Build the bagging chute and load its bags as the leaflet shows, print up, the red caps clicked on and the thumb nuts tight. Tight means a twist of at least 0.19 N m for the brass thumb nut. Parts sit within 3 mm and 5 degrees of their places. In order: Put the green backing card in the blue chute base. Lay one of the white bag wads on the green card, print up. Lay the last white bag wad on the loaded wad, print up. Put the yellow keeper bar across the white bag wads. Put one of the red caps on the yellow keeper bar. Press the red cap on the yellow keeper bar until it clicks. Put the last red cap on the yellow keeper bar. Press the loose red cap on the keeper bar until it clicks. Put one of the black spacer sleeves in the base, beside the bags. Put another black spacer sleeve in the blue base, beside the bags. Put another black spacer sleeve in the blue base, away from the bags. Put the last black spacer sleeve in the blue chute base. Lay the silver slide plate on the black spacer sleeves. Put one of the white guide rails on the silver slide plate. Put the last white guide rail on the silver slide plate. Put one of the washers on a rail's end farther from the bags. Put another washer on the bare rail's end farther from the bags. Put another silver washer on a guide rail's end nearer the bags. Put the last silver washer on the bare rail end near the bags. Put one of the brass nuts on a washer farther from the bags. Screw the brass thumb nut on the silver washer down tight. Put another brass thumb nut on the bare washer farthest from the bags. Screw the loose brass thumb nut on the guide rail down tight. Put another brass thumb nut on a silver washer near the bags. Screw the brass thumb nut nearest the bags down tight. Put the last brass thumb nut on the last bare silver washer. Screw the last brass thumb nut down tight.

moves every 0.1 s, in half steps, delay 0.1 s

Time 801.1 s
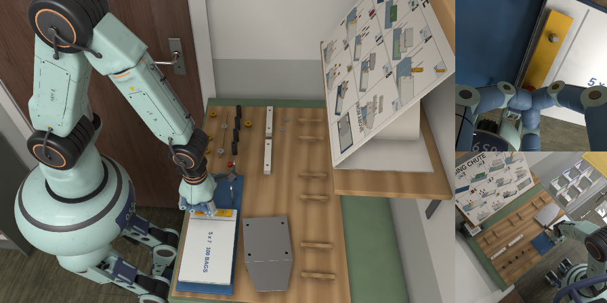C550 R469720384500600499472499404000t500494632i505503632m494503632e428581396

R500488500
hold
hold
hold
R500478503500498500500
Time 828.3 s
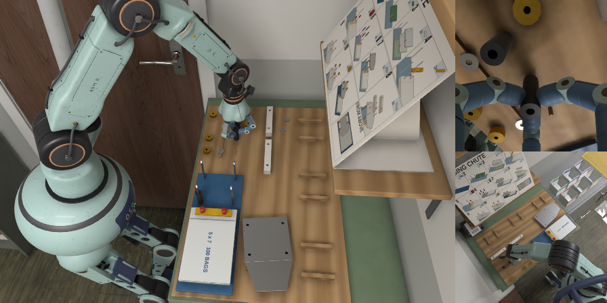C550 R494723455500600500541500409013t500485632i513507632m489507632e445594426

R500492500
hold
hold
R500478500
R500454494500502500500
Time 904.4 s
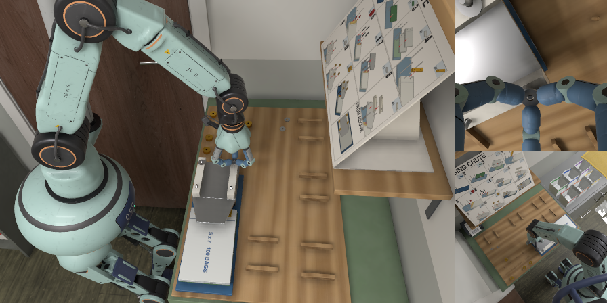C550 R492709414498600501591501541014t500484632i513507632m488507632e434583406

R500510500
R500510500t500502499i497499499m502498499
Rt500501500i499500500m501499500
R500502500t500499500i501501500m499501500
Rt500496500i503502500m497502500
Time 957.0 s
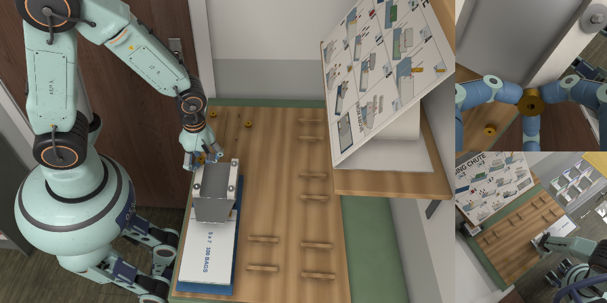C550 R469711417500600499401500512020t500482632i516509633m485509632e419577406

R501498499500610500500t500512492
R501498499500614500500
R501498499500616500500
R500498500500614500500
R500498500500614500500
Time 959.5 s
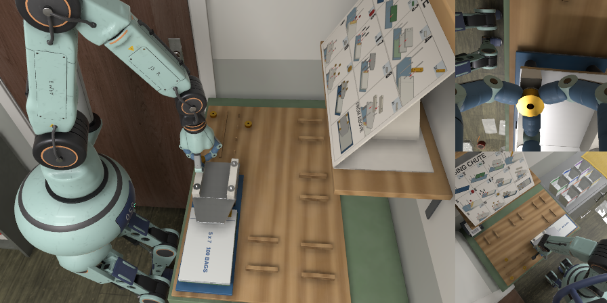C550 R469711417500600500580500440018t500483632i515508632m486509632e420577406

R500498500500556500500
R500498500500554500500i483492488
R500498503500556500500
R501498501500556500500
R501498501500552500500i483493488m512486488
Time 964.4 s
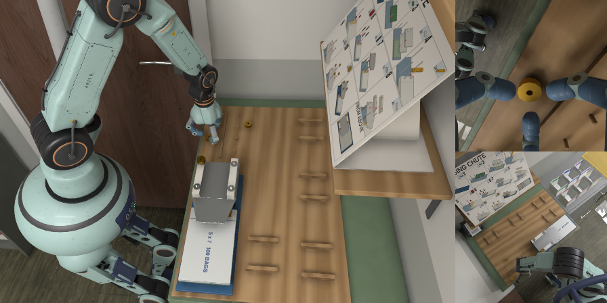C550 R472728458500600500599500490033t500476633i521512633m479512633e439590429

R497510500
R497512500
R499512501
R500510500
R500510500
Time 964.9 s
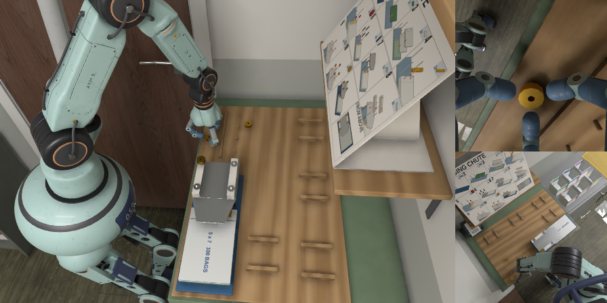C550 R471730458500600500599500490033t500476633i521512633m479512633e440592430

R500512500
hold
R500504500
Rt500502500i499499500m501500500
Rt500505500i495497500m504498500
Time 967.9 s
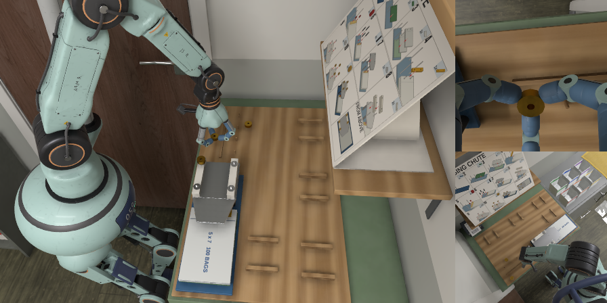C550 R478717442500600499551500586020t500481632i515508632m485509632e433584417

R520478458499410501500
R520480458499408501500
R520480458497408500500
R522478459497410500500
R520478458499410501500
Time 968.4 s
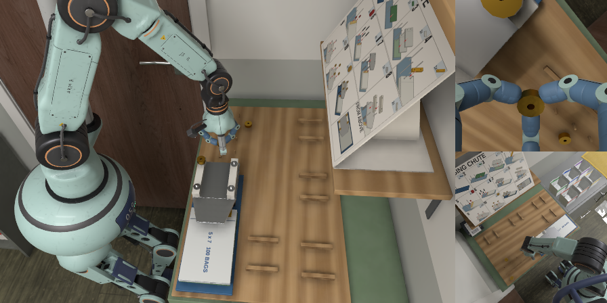C550 R484711431500600498469502595020t500481632i515508632m485509632e430582412

R520480458499410501500i495498497m504497498
R522480456499410501500
R523478458499408501500
R519480459499412501500
R517484463500420500500
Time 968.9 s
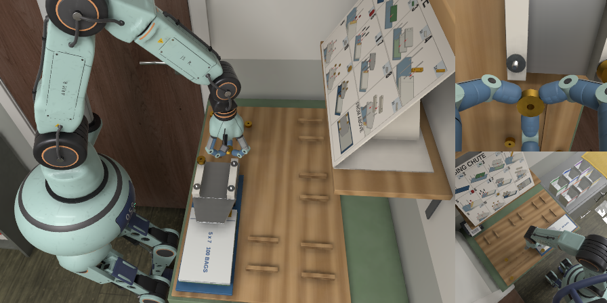C550 R490705419500600498408501539020t500481632i515508632m484508632e429581408

R512502475500444500500
R507520487497470500500
R503518494497488500500
hold
hold
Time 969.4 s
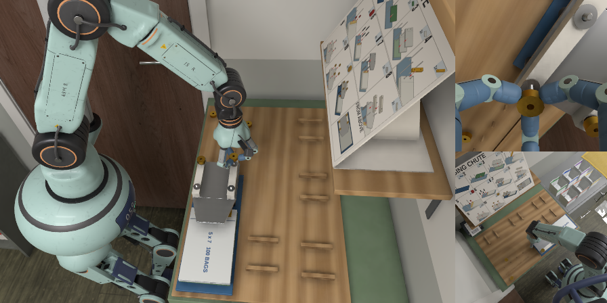C550 R492706414500600497400500504020t500481632i515508632m484508632e431582407

R500500500
hold
R500504500501498499500
R500510500503498500500
R499512499
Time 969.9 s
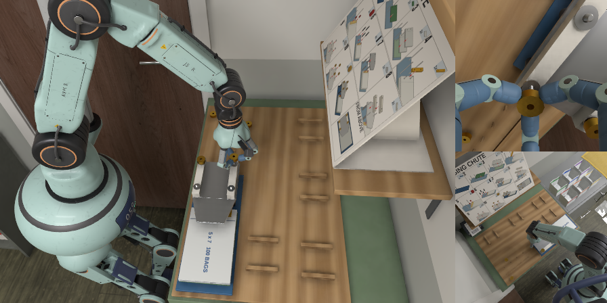C550 R492707414501600498400501503020t500481632i515508632m484508632e432582407

R500510500
R500510500
R500510500
hold
hold
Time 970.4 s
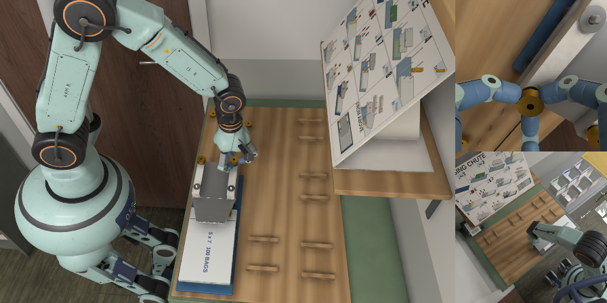C550 R492710414500600498400500503020t500481632i515508632m484508632e433583407

R500500500
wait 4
Ri496497498
R500500500500526500500
R500500500500574500500
R500500500500608500500i496498498m504498498
R500500500500618500500
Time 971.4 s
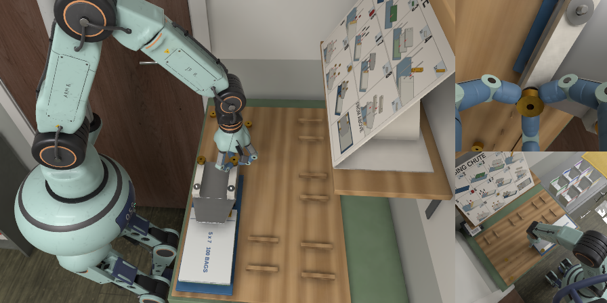C550 R492710414500600498408501539020t500481632i516507632m485509632e433583407

R500500500500616500500i496499498
R500502500500616500500m503497498
R500502500501618501500
R500500500501620501500i496500498
R500500500500616500500
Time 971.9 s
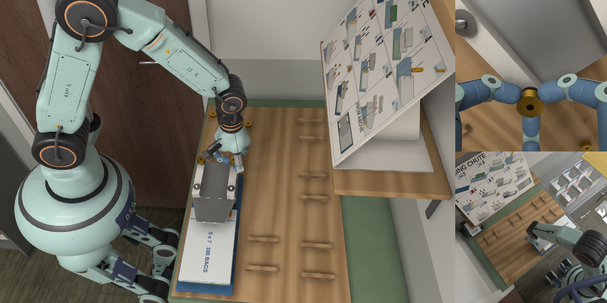C550 R492710414499600499494500600020t500481632i516507632m485509632e434583407

R500500500500616500500
R500500500500618500500
R499502499500618500500m503496498
R499502499500618500500
R500500500501618501500i496500498
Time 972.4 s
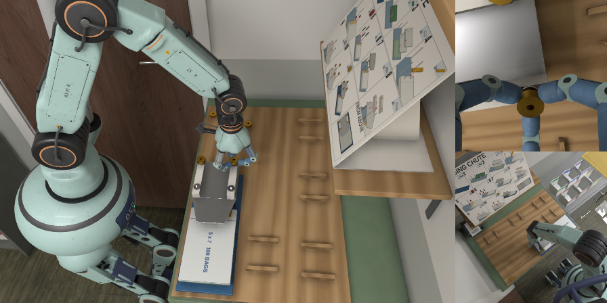C550 R492710414499600500587500549020t500482632i515507632m484509632e434583407

R500500500501618501500t500501500
R499502499500616500500
R499500499500616500500
R497500500500618500500
R497502500500620500500
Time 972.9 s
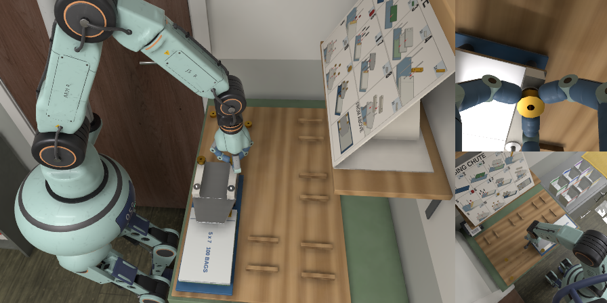C550 R492710414500600501583500445020t500481632i516508632m484509632e433583406

R497502500500618500500
R500500500500618500500
R500500500500620500500
R497500500500620500500
R497500500500618500500
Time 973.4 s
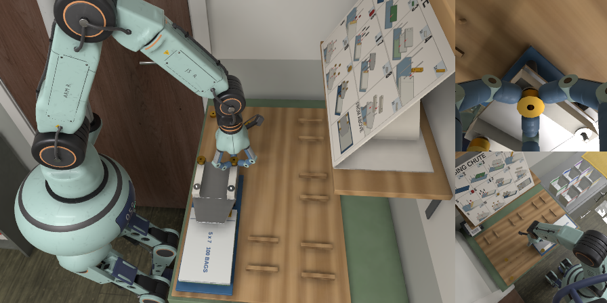C550 R492710414501600500487500401020t500481632i516508632m484508632e433583407

R499502501500618500500
R499502501500618500500i495500498
R499500501500598500500i498500499m501498499
R499500501500560500500t500500501i500500501m501500500
R499500501500504500500t500498500i502501500m498501500
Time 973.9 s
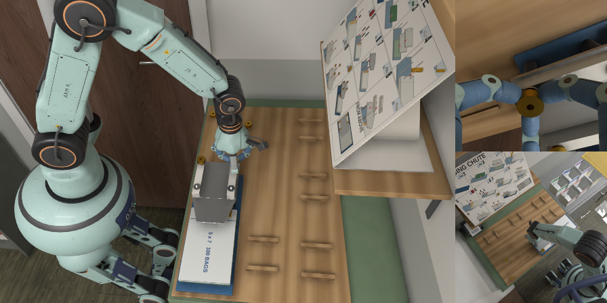C550 R492710414501600499410500457020t500481632i516507632m484508632e433583407

R500498500501442501500t500497500m498501500
R500498500501402501500
R500498500500390500500
R500498500500388500500t500501500
R501500501500388500500t500501500
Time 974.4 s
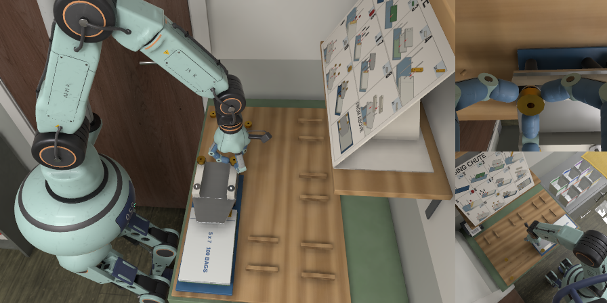C550 R492710414500600500456500410025t500478632i518509632m482509632e433583407

R501500501500390500500
R500500500500390500500
R500500500500388500500
R500500500500390500500
R500500500500390500500i501500500
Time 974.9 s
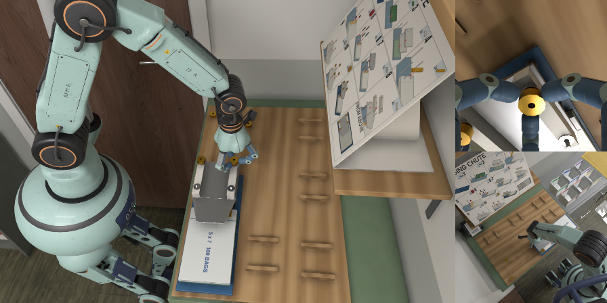C550 R492710414500600499556500417025t500479632i518509632m482509632e433583407

R500500500501390499500i501501500m499501500
R500500500501390499500
R500500500500388500500i500501500
R500500500500388500500
R500500500500388500500i500501500
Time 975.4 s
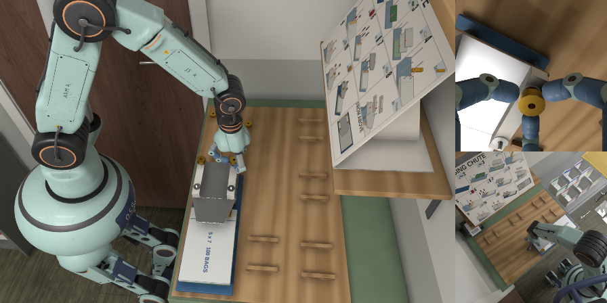C550 R492710414500600500600500507026t500479632i519510632m481510632e433583407

R500500500500390500500
R500500500500390500500
R500500500500390500500
R500500500499390499500
R500500500499390499500
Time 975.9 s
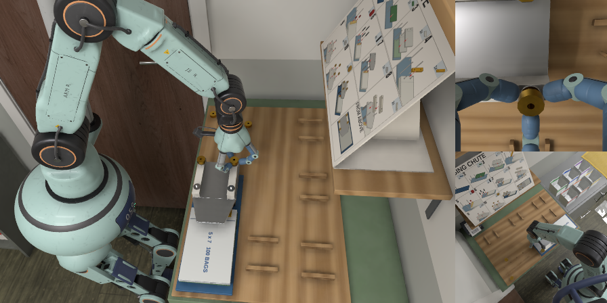C550 R492710414500600500544500590027t500479632i519510632m481510632e433583407

R500500500500390500500
R500500500500388500500
R500500500500388500500
R500500500500388500500
R500500500500390500500
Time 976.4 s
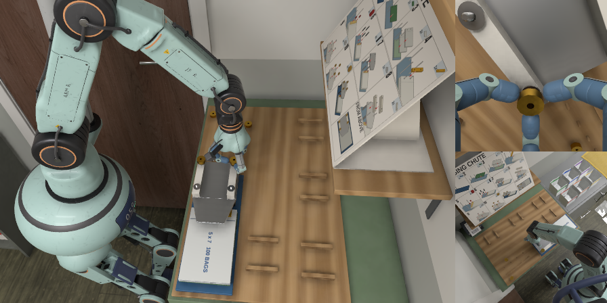C550 R492710414500600500444500583027t500479632i519510632m481510632e433583407

R500500500500388500500
R500500500500390500500
R500500500500418500500t500505500i496498500m504498500
R500500500500470500500
R500500500500502500500t500502500i496498500m504498500
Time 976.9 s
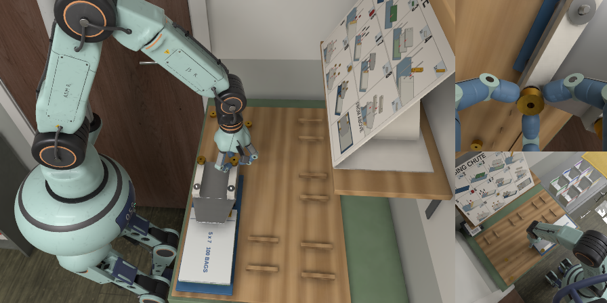C550 R492710414500600499400500510023t500481633i517510632m483510632e433583407

Ri499500500m501500500
Rt500502498i497499498m503498498
Rt500503498i496498497m504498497
hold
R499500499500528500500t500504499i496498498m504497498
R499500499500574500500
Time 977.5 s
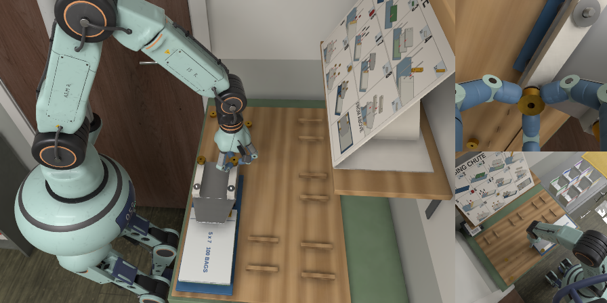C550 R492710414499600499401500515020t500482632i516509632m485509632e433583407

R500500500500604500500
R500500500500614500500
R497500500500614500500
R497500500500616500500
R499502501500616500500
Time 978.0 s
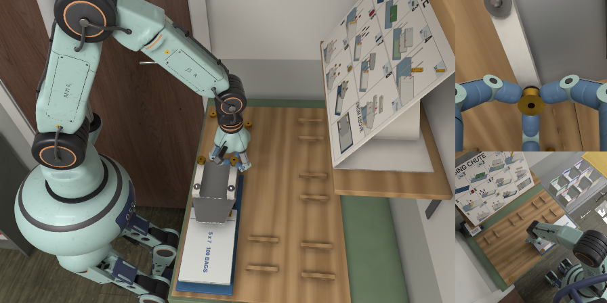C550 R492710414500600500459500591020t500482633i515509632m484509632e433583407

R499502501500614500500
R500500500500618500500
R500500500500616500500
R499502501500618500500
R499502501501616501500
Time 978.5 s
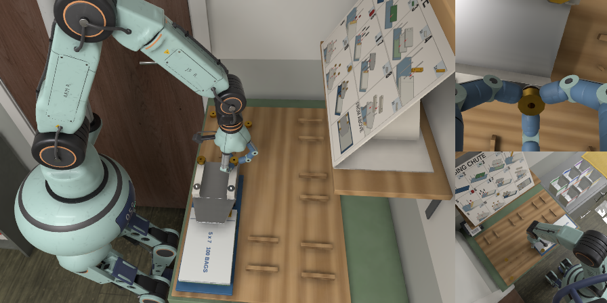C550 R492710414500600499562500579020t500482633i515509632m484509632e433583407

R500500500501616501500
R500500500500618500500
R499502501500616500500
R499502501500616500500
R500500500500614500500
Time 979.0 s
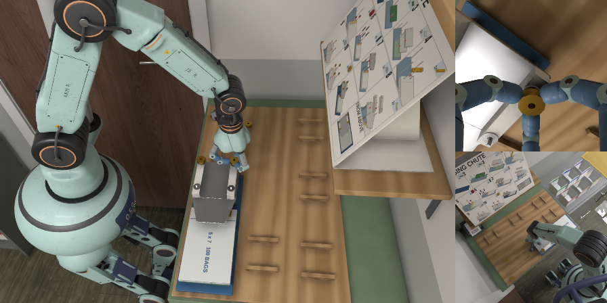C550 R492710414500600500598500481020t500483633i516509632m484509632e433583407

R500500500500616500500
R500502500500616500500
R500502500500616500500
R500500500500616500500
R500500500500614500500
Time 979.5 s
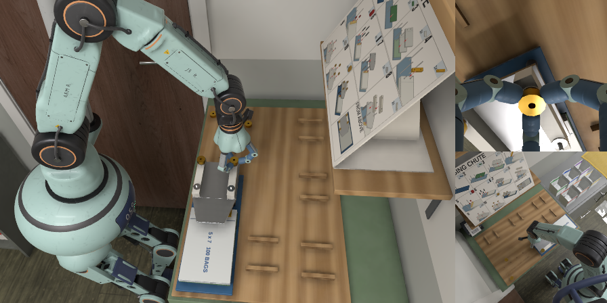C550 R492710414500600500528500404020t500482633i516509632m485509632e433583407

R500502500500614500500
R500502500500618500500
R500500500500616500500
R500500500500616500500
R499502499500596500500t500501499i498498499m502499499
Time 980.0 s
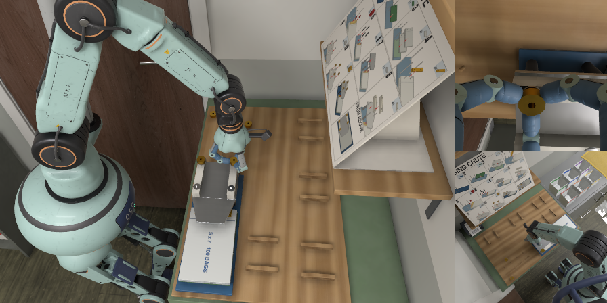C550 R492710414500600500428500431020t500482633i516509632m485509632e433583407

R499502499500560500500t500500499i499500500m501500500
R500500500500506500500t500498500i502501500m498501500
R500500500500442500500t500498500i503502500m497502500
R500502500500402500500t500498500
R500500500500390500500m499501500
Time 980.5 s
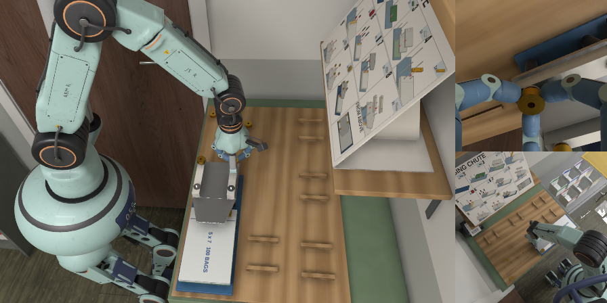C550 R492710414500600500423500436025t500480633i518510632m483510632e433583407

R500500500500390500500i500501500
R500500500500390500500
R500500500500388500500
R500500500500390500500m499500500
R500500500500388500500
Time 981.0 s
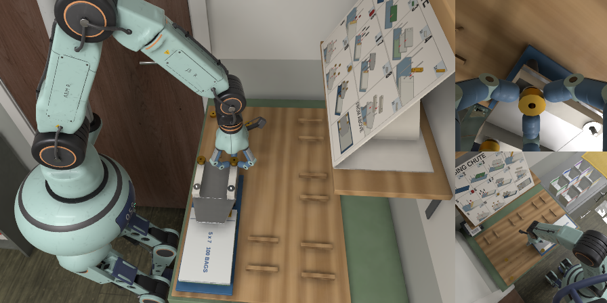C550 R492710414500600500518500402026t500479633i519511632m482510632e434583407

R500500500500390500500
R500500500500390500500
R500500500500390500500
R500500500500390500500
R500500500500388500500
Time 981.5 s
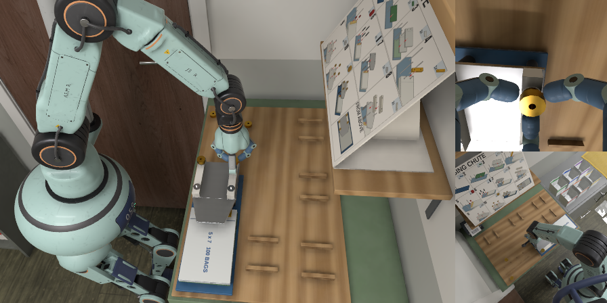C550 R492710414500600499594500465027t500479633i519511632m481510633e433583407

R500500500500388500500
R500500500500388500500
R500500500500390500500
R500500500500390500500
R500500500500388500500
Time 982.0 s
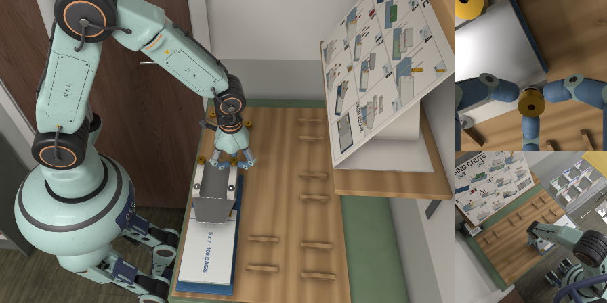C550 R492710414500600500577500564027t500479633i519511632m481510633e433583407

R500500500500388500500
R501500499500390500500
R501500499500392500500
R500500500500388500500
R499500501500388500500
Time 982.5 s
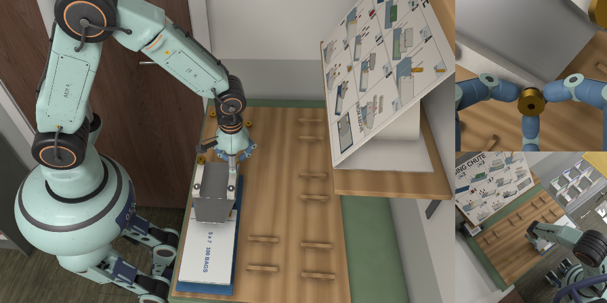C550 R492710414500600500483500599027t500479633i519511632m481510633e434583407

R500500500500390500500
R500500500500390500500
R500500500500390500500
R500500500501388499500
R500500500501416499500t500505500i496498500m504498500
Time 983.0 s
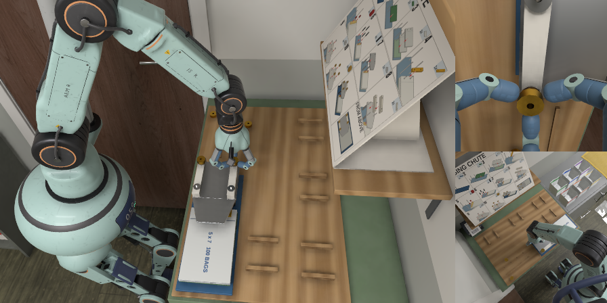C550 R492710414499600500406499534027t500479633i519511632m481510633e434583407

R500500500500470500500
R500500500500502500500t500505500i496498500m504498500
Rt500500499i500499500m501500500
Rt500501498i497498498m503498498
R500500500500502500500t500503497i495497496m505497496
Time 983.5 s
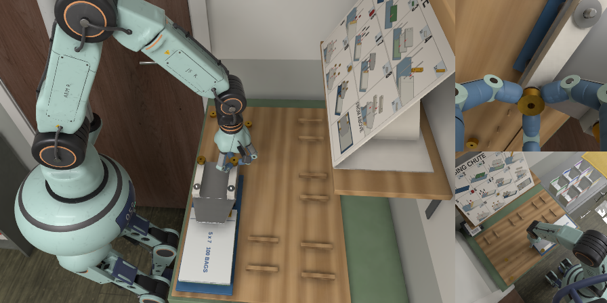C550 R492710414500600500401500512022t500481633i516509633m484510633e434583407

R500500500i496498497
R500500500i496498498
R500500500499526499500m504497498
R500500500499572499500
R500498500500604500500t500503499
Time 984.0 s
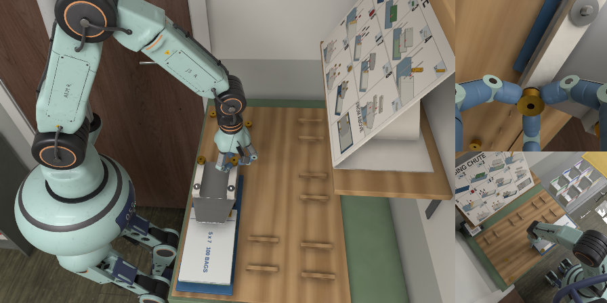C550 R492710414500600499404500528020t500482632i516509632m485509632e433583407

R499498499501616501500
R499500499500618500500
R500500500500614500500
R500500500500614500500
R499500499500616500500
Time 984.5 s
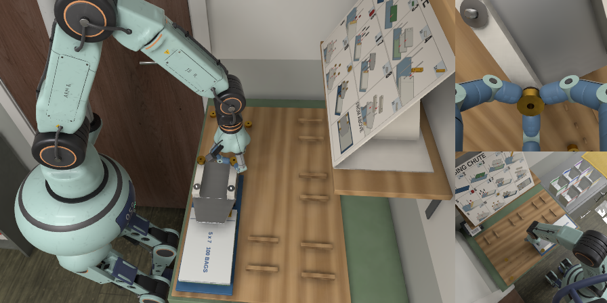C550 R492710414500600500479501598020t500482633i515509632m484509632e433583407

R499500499500616500500
R499500499501616501500
R499500499501618501500
R499500499500616500500m504495497
R499500501500614500500
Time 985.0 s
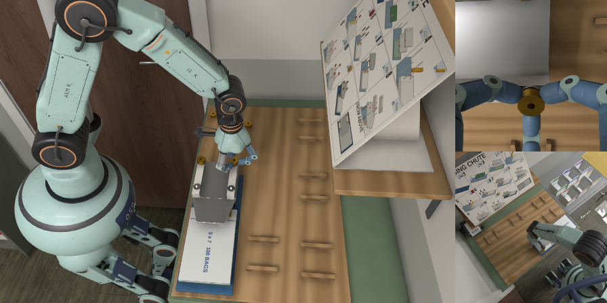C550 R492710414500600499578501563020t500482632i516509632m485510632e434583407

R499500501500614500500
R499500499500616500500
R499500499500618500500
R499500501500616500500
R499500501500616500500
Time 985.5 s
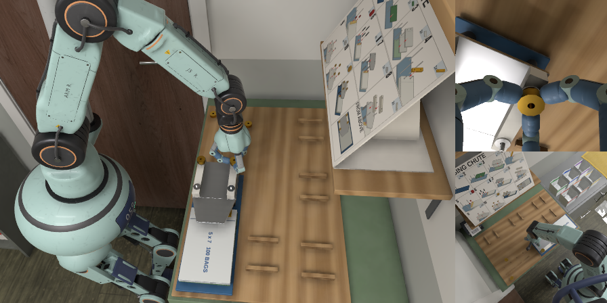C550 R492710414500600499592500460020t500482633i516509632m484509632e434583407

R500500500500614500500
R500500500500616500500
R499500501500618500500
R499500501499618499500
R500500500499616499500
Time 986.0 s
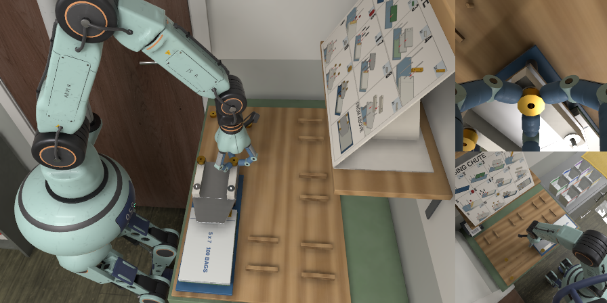C550 R492710414499600500507500400020t500482633i516509632m484509632e434583407

R500500500500616500500
R500500500500616500500
R500500500500616500500
R500500500500594500500t500502499i498499499m502498499
R500500500500560500500t500501500i500500501m501500500
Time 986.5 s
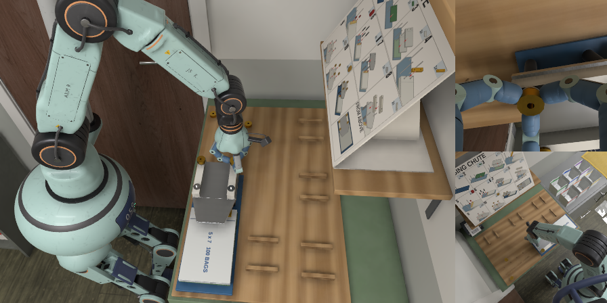C550 R492710414500600500415499447020t500482633i515509632m484508632e434583407

R500500500500506500500t500498500i502501500m498501500
R500500500500442500500t500497500i503502500m497501500
R500500500500402500500
R500500500500390500500m499501500
R500500500500390500500
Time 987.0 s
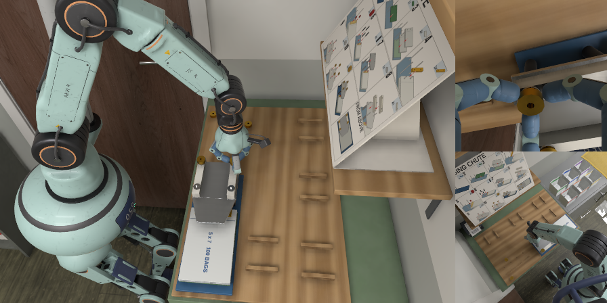C550 R492710414499600499438499421026t500479633i518511633m482510633e434583407

R500500500500388500500
R500500500501388499500
R500500500501390499500
R500500500500392500500
R500500500500390500500
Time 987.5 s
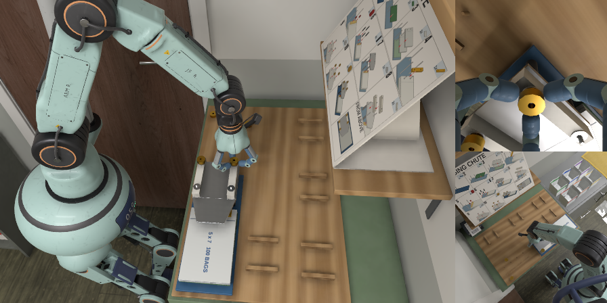C550 R492710414500600500537500407027t500479633i519511633m482510633e434583407

R500500500500388500500
R500500500500388500500
R500500500500388500500
R500500500500390500500
R500500500500390500500
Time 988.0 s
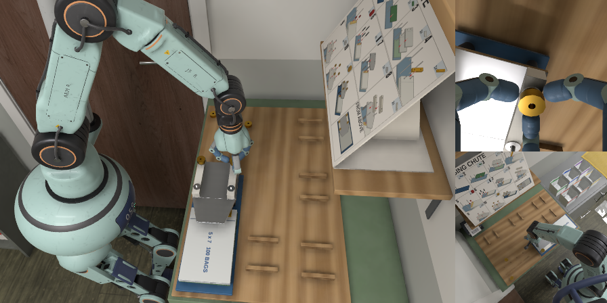C550 R492710414500600500599500486027t500479633i519511633m482510633e434583407

R500500500500388500500
R500500500500390500500
R500500500500388500500
R500500500499388499500
R500500500499390499500
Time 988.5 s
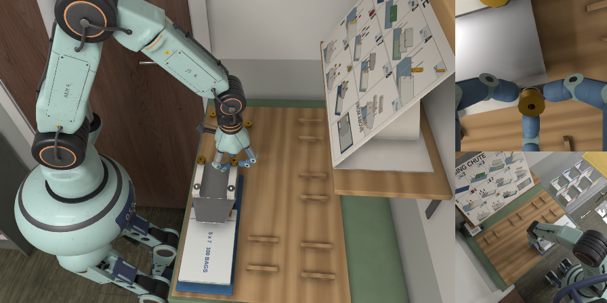C550 R492710414500600500561500579027t500479633i519511633m482510633e434583407

R500500500500392500500
R500500500500388500500
R500500500500388500500
R500500500500388500500
R500500500500390500500
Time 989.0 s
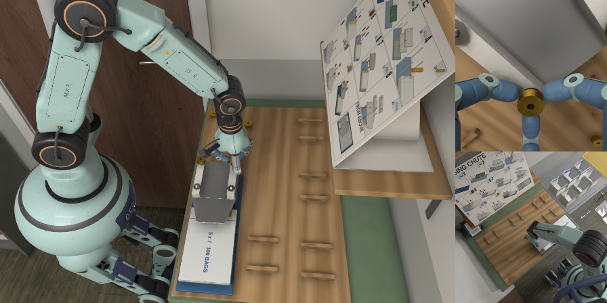C550 R492710414500600500462500593027t500479633i519511633m482510633e434583407

R500500500500390500500
R500500500499390499500
R500500500499390499500
R500500500500418500500t500506500i496497500m505498500
R500500500500470500500
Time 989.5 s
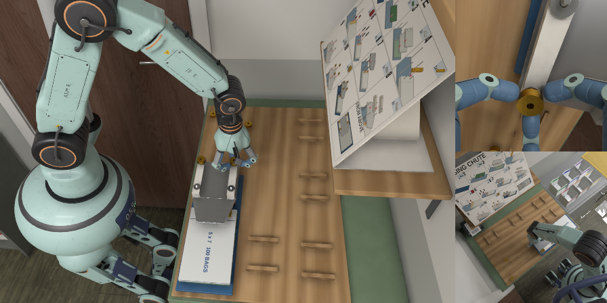C550 R492710414500600499401500517027t500479633i519511633m482510633e434583407

R500500500500502500500i496497500m505497500
Rt500500499i499499499m501499499
Rt500502497i496498497m504497497
R500502500500502500500t500504497i495498496m504497496
hold
